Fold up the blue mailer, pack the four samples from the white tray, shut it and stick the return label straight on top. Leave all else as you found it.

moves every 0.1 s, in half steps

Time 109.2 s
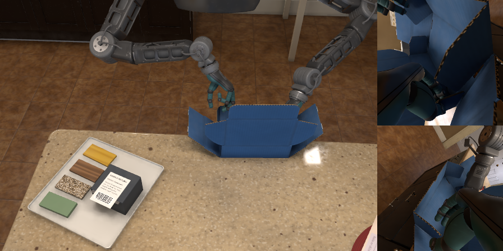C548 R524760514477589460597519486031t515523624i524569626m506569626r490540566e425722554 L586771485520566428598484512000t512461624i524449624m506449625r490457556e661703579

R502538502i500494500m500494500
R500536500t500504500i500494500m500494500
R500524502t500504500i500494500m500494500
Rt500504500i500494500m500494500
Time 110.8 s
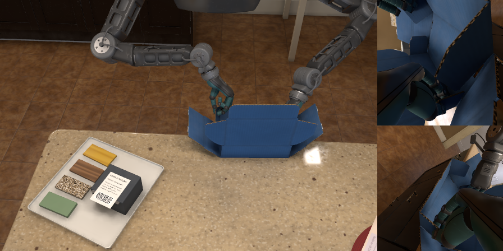C548 R525766514478589459597518486000t517537623i524551625m506549624r490540561e425724557 L586771484519566428598484512000t512461624i525449624m506449625r490457556e661703579

Rt502536480i494481490r500500497
R498502500
R507504489510500501500r500501497
R518504476520500500500
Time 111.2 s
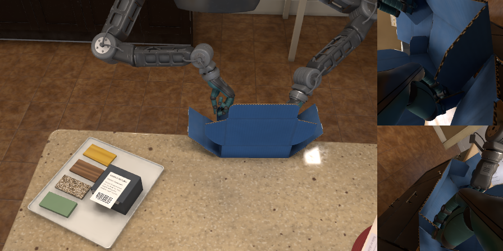C548 R526765513478590462597518487000t517537623i524550625m506549623r490541558e426724556 L586771485519566428598484512000t512461624i525449624m506449625r490457556e661703579

R523508466528500501500
R519514464530500501500i494484492m498484489r500501499 Lt509460477
R511520465532500499500
R505522467532500499500i495487493m498482488r500501499
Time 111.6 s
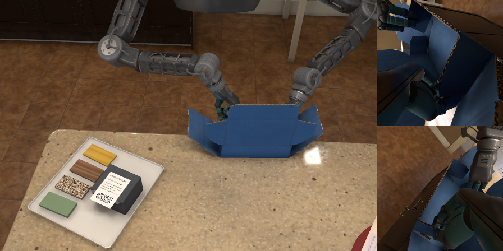C548 R529767506478596481598520491000t514537623i524547624m506550624r490542557e433722550 L586771484519566428598484512000t512461624i525449624m506449625r490457556e661703579

R501526470532500499500
R500528474530500499500
R499524484522502498500
Rt508536481i497489495m498480487r500501500
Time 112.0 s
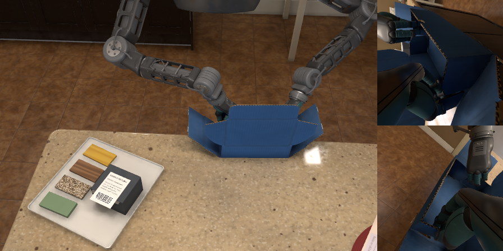C548 R530770502479598499598520495000t512537623i522547623m506550624r490543556e439721546 L586771484519566428598484512000t512461624i525449624m506449625r490457556e661703579

hold
hold
R500510504t509536480i500486493m498480486
hold
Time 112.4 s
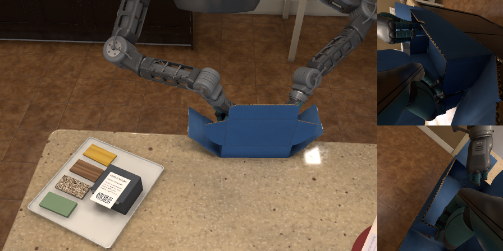C548 R530770502480598499598520495000t512536623i520547624m506550624r490544556e439722546 L586771484519566428598484512000t512461624i525449624m506449625r490457556e661703579

L502516502498496498500t510460476i494515492m498520487
Ri498489494 L492518505484492499500
L486520505472490499500
Rt509537480i497491495m498480485 L490520505466492499500
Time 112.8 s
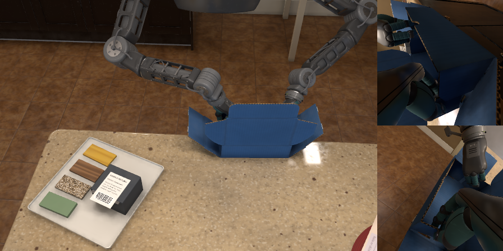C548 R530770502480598499598520494000t513536623i525546623m506550624r490544556e439722546 L583771485522556420598487518000t512461623i522448624m506450625r490457556e659709583

R499510506500500502500i495494497 L500518504472496499500
L506514503484498499500
Ri496491496
Ri497489495 L506512499
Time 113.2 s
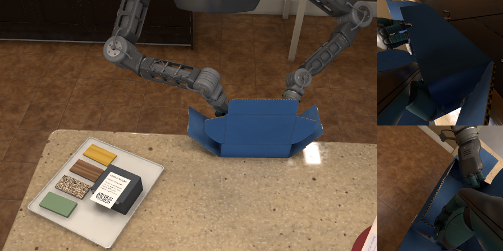C548 R530770502479598499598521495000t513536623i521548624m506550624r490544556e439721546 L583772485522548415597489520000t512460623i522448624m506449625r490457556e656716590

hold
Rt508531486i500490495m498483489 Lt510462478
Rt503512496i503496498m499493496
Rt500499500i501501500m500501500
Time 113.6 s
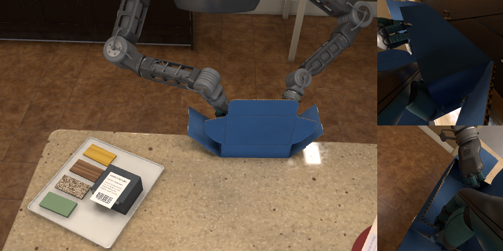C548 R530770502479598499598521495000t513535623i522548624m506550624r490544556e439722546 L583772485523548416597489520000t512460623i522448624m506449625r490457556e656716590

Rt500497500i499503500m500503500
Rt500496499i499505500m501505500
Rt501486500i501518501m500518501r500498504
Rt502477500i501528501m500524501r500499505
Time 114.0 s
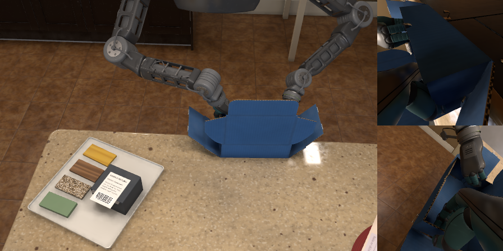C548 R529771502479598499598521494021t513525623i521560624m506562624r490542558e439722547 L583772485523549416597489520000t512460623i522448624m506449625r490457556e656716589

Rt502484501i502524501m500523501r500499505
Ri502514501r500499505
Rr500499504
Ri501502500r500499504
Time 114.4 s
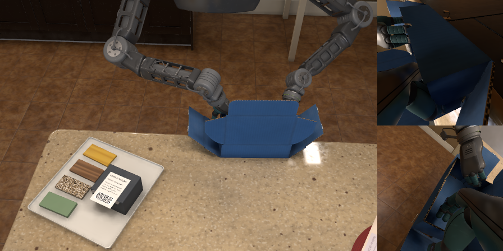C548 R529771502479598499598521494052t515513624i523580626m506580625r490541564e439722547 L583772485523549416597489520000t512460623i522448624m506449625r490457556e656716589

Rr500499502
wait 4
R500498502
R500476502
R500450500
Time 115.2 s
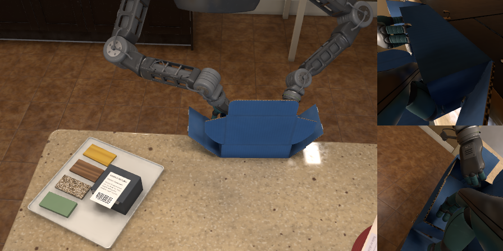C548 R529770502479598499598521494052t515513624i524580625m506580625r490540566e439721546 L583772485523549416597489520000t512460623i522448624m506449625r490457556e656716589

R498432498
R492428497500498498500e485472485
R471424491497496490500e462472497
R446420483494496480500 Lt509462478i498515493m498521486
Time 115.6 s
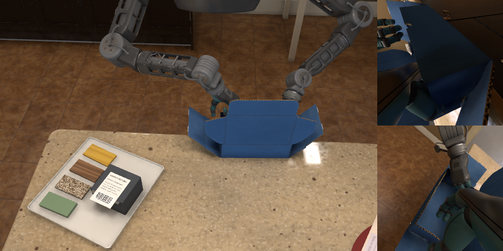C548 R528755501482598498598518495052t515513624i524580625m506580625r490540566e435716544 L583772485523549416597489520000t512460623i522448624m506449625r490457556e656716589

R422426479494496476500
R408436478494494474500
R396454481494494476500
R388472486494496478500
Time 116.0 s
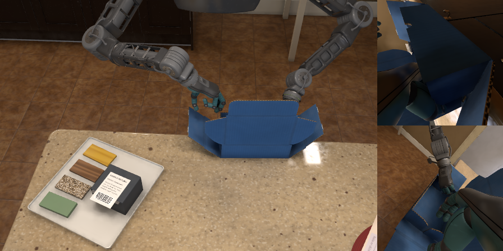C548 R511742497499600492600501499052t515513624i524580625m506580625r490540566e419713552 L583771485523548416597489520000t513461624i526449624m506450625r490457556e656716589

R385490492496498482500
R385506494497500484500
R391530498497500486500
R405552498499500488500
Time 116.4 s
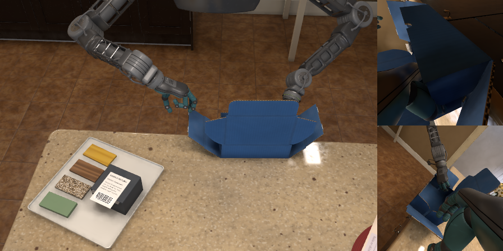C548 R488743495511599489599489500052t515513624i524580625m506580625r490540566e405712566 L583771485523548416597489520000t513461624i526449624m506450625r490457556e656716589

R440544501
R476520500
hold
R500502502
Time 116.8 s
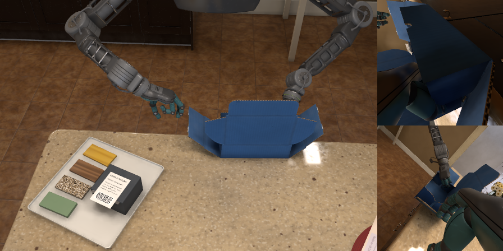C548 R481748495514598489599486500052t515513624i524580625m506580625r490540566e402713571 L583771485523549416597489520000t514461624i526449624m506450625r490457556e656716589

R500502502
R507518505
R523552510502500500500 Lt507461477i494515492m498520487
R540570517
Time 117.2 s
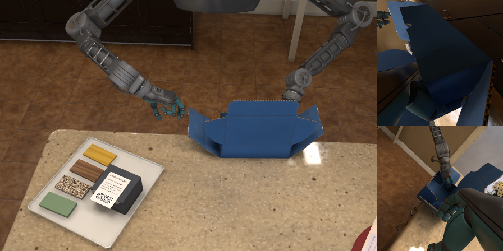C548 R482752495513599490599487500052t515513624i524580625m506580625r490540566e403714571 L583772485523549416597489520000t513461623i524448624m506449625r490457556e656716589

R554554515502500500500e521522492
R557516509e520512480
R558482503e522504472
R566466502m500506502
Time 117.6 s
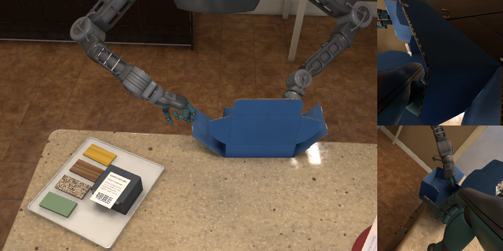C548 R492757497514599490599486500048t515513624i524579625m506574623r490540566e407717569 L583772484523548415597488520000t512460623i517447624m506450625r490457556e656717590

R572462501m500509502 Lt508463478i502518491
R574468501500500498500i500501500m500509502
R576476501496500496500m500509501 Lt507464479i500519491m498521486
R582490501491498493500m500506501
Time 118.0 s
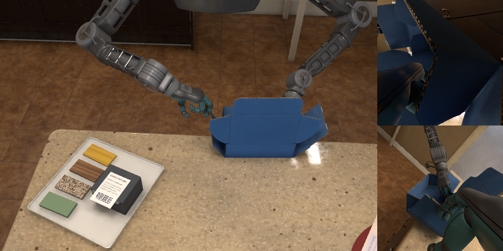C548 R507749497516598489599484500053t515513624i524580625m506582625r490540566e413719562 L584772484523547415597489520000t514460623i524446625m506450625r490457556e656717590

R584506496487498491500
R578524491485498487500m501500501
R571534484481498486500m501498500
R558544479478496484500m500498500 Lt503463479i494518491m498519487
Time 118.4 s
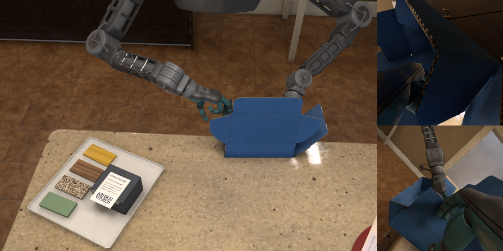C548 R523752495525595479597475504054t515513624i524580625m507584626r490540566e422725560 L584772484523547415597489520000t515460623i525447625m506451625r490457556e656717590

R544556476477496486500m500498500
R530560479477498492500m500498500
R521554484476502506500
R513546491480508520500
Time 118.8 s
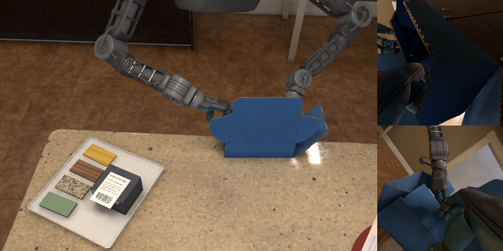C548 R531761490531589466595470510052t515513624i524579624m507581626r490540566e427730562 L584772484523547415597489520000t514460623i522446625m506450625r490457556e656717590

R510544495483512530500i500503501
R508546497485516537500
R506550497486520541500i501503502
R502560498483520540500 Lt503464480i498519491
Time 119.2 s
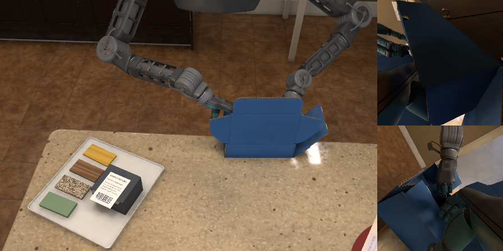C548 R533762489513587453599488504052t515513624i521580624m507581626r490540566e430730560 L584772484523547415597489520000t514460623i522446625m506450625r490457556e656717590

R496574500477518534500i502502503
R488582499479516530500i503504503
R482582496i505507504
R498500502500500500500t500501500i507510505m500499499 L498500502500500500500
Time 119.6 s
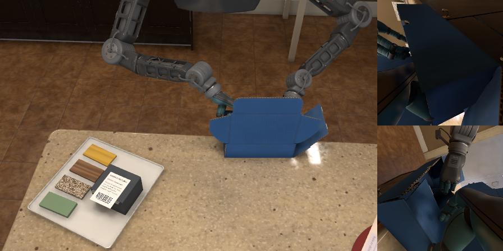C548 R536763490503579439600495499049t515513624i518573622m507581626r490540566e433734563 L584772484523547415597489520000t513460623i520446625m506450625r490457556e656717590

Ri509513505
Ri509512503 L498502502
Ri507505500
Lt502464480i499520490m498520486
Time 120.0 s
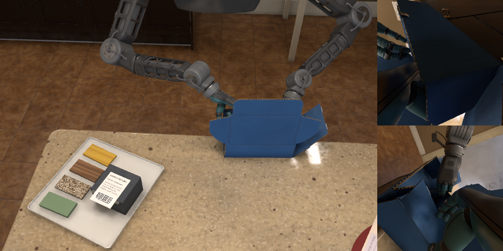C548 R536761490507580441600492500051t515514624i525580627m507580625r490540566e432733562 L584772484523547415597489520000t513460623i520446625m506450625r490457556e656717590

hold
Ri503505499
hold
Li498519491
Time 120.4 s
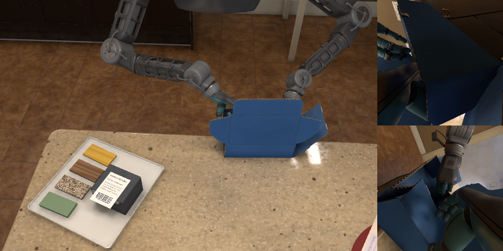C548 R536761489506580440600492500051t515514624i525581626m507580625r490540566e432733562 L584772484523547415597489520000t513460623i522446625m506450625r490457556e656717590

R494514505508498501500t500499500i502505500 L500504502502500500500
R490512505519492492500 L500502502506500499500
R487508507529488485500i502505500 L500502502510500499500
R484504505531486483500i502502500 L500502502512500499500t501465480
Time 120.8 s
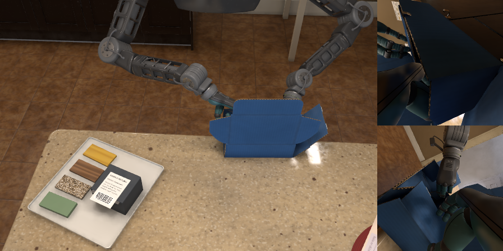C548 R535761490513585449599486503054t515513624i525585626m507580625r490540566e430731561 L584772484523550416597488520000t513460623i521446625m506450625r490457556e657715588

R482496506531488483500i501499500 L500504502512500499500
R482490506533488483500i500497500 L500504502510502499500
R475476512531492489500i499497500 L500504502510502499500
R466460519530496501500i499496500 L500504502512500499500
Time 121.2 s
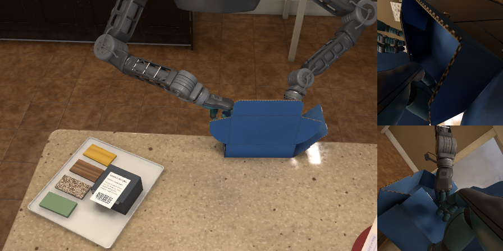C548 R532759492526592470596475506054t515513624i526584626m507580625r490540566e427727559 L584771484523555420597486518000t513460623i521446625m506450625r490457556e658712585

R454450524527502510500i499496500 L500504502512500499500
R442456521523502514500 L500506502512500501500
R431470518519502514500 L500506504512500501500
R425484513515502515500i499500499 L500506504512500499500t500465480
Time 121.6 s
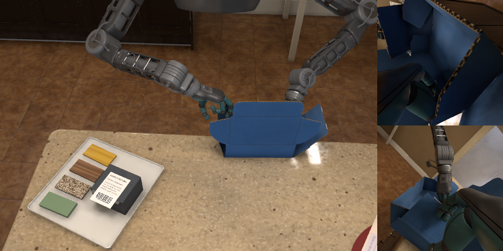C548 R521751497519597485598481502052t515513624i525580626m507580625r490540566e420721558 L584771484523560424597485518000t513460623i521446625m506450625r490457556e659709581

R424494509513502513500 L500506502512500499500
R426500505511502509500i499500500 L500506502512500499500
R440482497507500507500 L502508504512500499500
R461444489501500508500 L504508504510500499500
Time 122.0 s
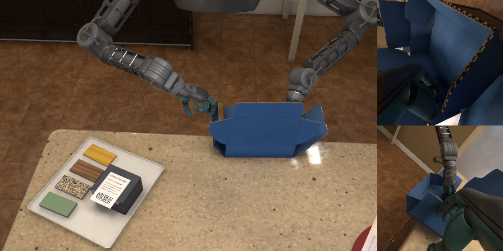C548 R506749498511599492599488499052t515513624i524580625m507580625r490540566e413717561 L585771484523565428597484517000t513460623i521446625m506450625r490457556e660707579

R461436485499500506500 L508510503508500499500
R435474490498500502500 L510510501506500499500
R409524498 L510510503
R402548503500500496500 L512512503
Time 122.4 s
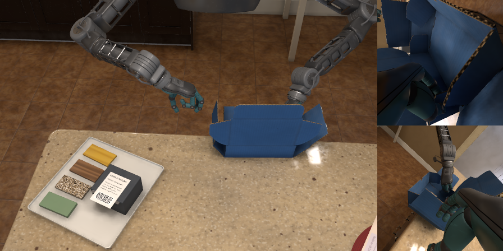C548 R494743496509599490600491499052t515513624i523580625m507580625r490540566e408713563 L586771484523567429597483516000t512460623i521447625m506450625r490457556e660705578

R424544503 L512512503
R460526504
hold
hold
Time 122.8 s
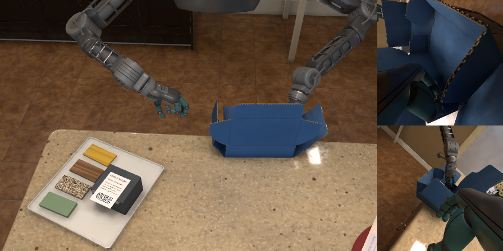C548 R484749496511599490599489500052t515513624i523580625m507580625r490540566e403713570 L587771484523567429597484516000t512461623i521448625m506450624r490457556e661704578

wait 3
R500500502
Lt500464480m498519488
hold
R500500502
hold
hold
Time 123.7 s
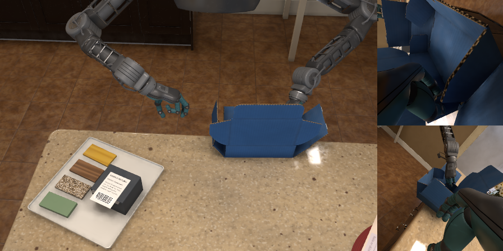C548 R484749496511599490599489500052t515513624i523580625m507580625r490540566e403713569 L587771484523567429597484516000t511461623i521448625m506450624r490457556e661704578

R517490515502514498500e491492509
R535482527502526496500
R545476536502534496500
R547478536502534496500
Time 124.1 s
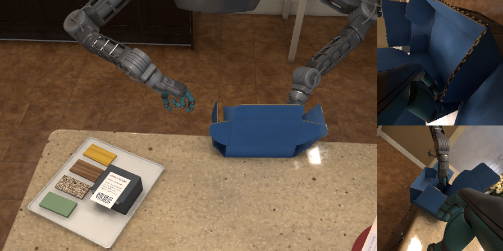C548 R491745501511599489597487482052t515513624i523580625m507580625r490540566e401711572 L587771484523567429597484516000t511461623i521448625m506450624r490457556e661704578

R547476534502534496500
R545478534502534496500
R547478534502534496500
R547480536502534496500
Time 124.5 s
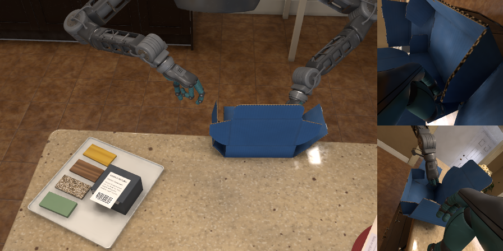C548 R500741508511599487590485459052t515513624i523580625m507580625r490540566e401712574 L587771484523567429597484516000t511461623i521448625m506450624r490457556e661704578

R551484532500534496500
R551490528500534496500
R556496521499534494500
R558502517498534496500
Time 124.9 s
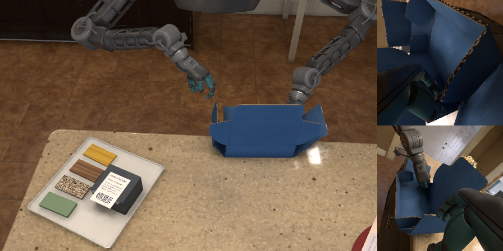C548 R511739512511598484577482439052t515513624i523580625m507580625r490540566e406719572 L587771484523567429597483516000t511461623i521448625m506450624r490457556e661704578

R561508513498534496500
R565514512498534496500
R564516516496534496500
R562518523496534498500
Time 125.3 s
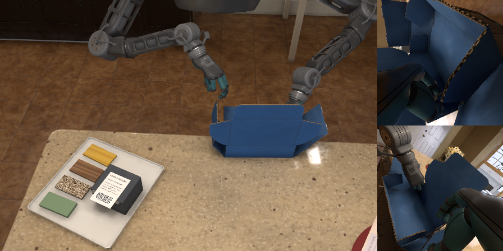C548 R524742515509598480561479423052t515513624i523580625m507580625r490540566e421730569 L587771484523567429597483516000t511461623i521448625m506450624r490457556e661704578

R557518529496534498500
R555518529496534498500
R555518529496534498500
R558518525496534498500e588534500
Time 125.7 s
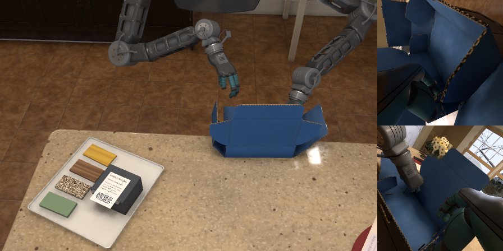C548 R535745521505597476540476412052t515513624i523580625m507580625r490540566e437740570 L587771484523567429597483516000t511461623i521448625m506450624r490457556e661704578

R560518523496534498500e590528500
R560518519496534498500e591524502
R562520519496534498500
R562524517496534498500
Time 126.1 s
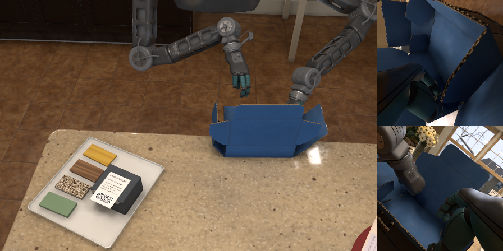C548 R547749524501596472518473405052t515513624i523580625m507580625r490540566e456745570 L587771484523567429597483516000t511461623i521448625m506450624r490457556e661704578

R560534515496532498500
R553548509496530498500
R538568495496522498500
R518586482498512498500e509504513
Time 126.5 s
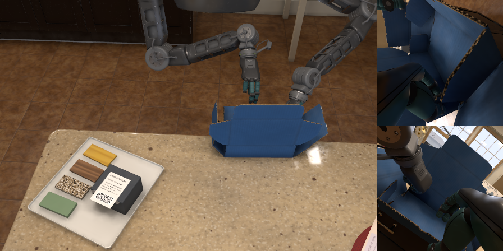C548 R556760525496595470500470405052t515513624i523580625m507580625r490540566e471747575 L587771484523567429597483516000t511461623i521448624m506450624r490457556e661704578

R502596474e489504507
R496592474e484504505
R499560484
hold
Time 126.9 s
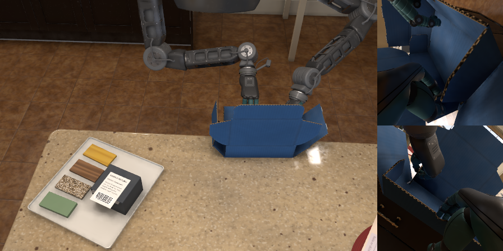C548 R556774520497595470499470405052t515513624i523580625m507580625r490540565e468748576 L587771484523567429597483516000t511461623i521448624m506450624r490457556e661704578

R500502500
Rr500500501
Lt500464480i498517491m498518489
Rt500505500i500495500m500496500
Lt500463480i498515492
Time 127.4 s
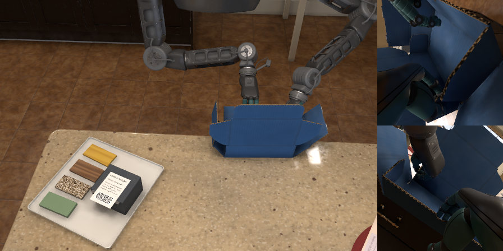C548 R556774520497595470499470405050t515514624i523579625m507579625r490540565e468748576 L587771484523567429597483516000t511462624i525450624m506451624r490457556e661704578

Rt500505500i500495500m500496500 Li496509495m498517489
Rt500504500i500495500m500496500 Li497511494
Rt500504500i500495500m500496500 Li499517491
Ri500495500m500496500 Li498514493
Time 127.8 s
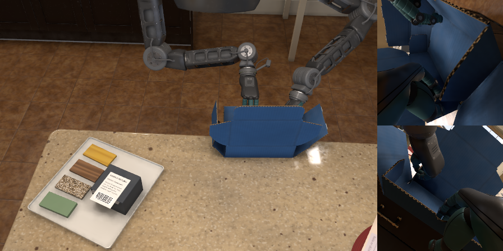C548 R556775520497595470499470405038t515520624i523572625m507573625r490540566e468748576 L587771484523567430597483516000t509462623i522449624m506451624r490457556e661704579

Rt500504500i500495500m500496500
Ri500495500m500496500 Lt503462479i497510495
Rt500504500i500495500m500496500 Li495505498m498516490
Rt500504500i500495500m500496500
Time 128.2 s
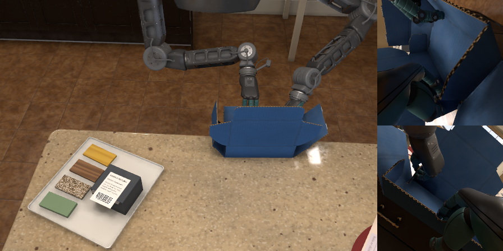C548 R556774520497595470499470405028t515524624i523566625m507568625r490540566e468748576 L587771484523567430597484516000t509462624i524449624m506451624r490457556e661704579

Rt500504500i500495500m500496500 Lt504461479i496510495
Rt500504500i500497500m500496500 Li497514493m498518489
Rt500504500i500500499m500496500
Rt500504500m500496500 Lt504462480i496512495
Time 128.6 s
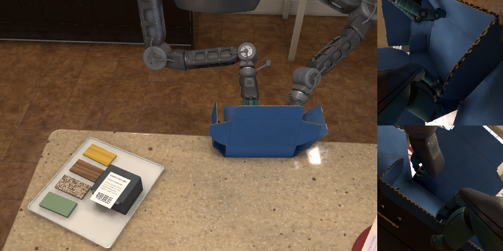C548 R556775520497595470499470405019t515528624i524562625m507563625r490540566e468748576 L587771484523567430597484516000t510463624i527450624m506451624r490457556e661704579

Rt500504500i500501500m500496500 Lt505461479i495507497
Rt500504500i500501500m500495500 Li495508496m499516490
Rt499504500i500501500m500501500 Li496512494
Rt499504500i500501500
